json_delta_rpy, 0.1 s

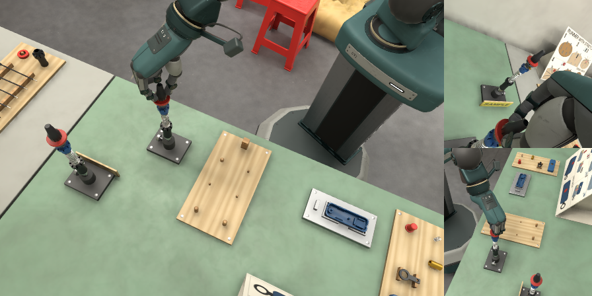R 645 -171 221, 0 0 -100, 95 -31 0, 5, tips 12 33 125, 17 61 125, 6 45 69. Camera 831 161 718, -35 -30 -89, -75 66 7

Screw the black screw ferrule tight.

{"arm": {"grip": 0.00, "thumb": {"thumb_x": -3.1, "thumb_y": -13.5, "thumb_z": 3.9}, "index": {"index_x": -2.5, "index_y": 12.3, "index_z": 3.9}}}
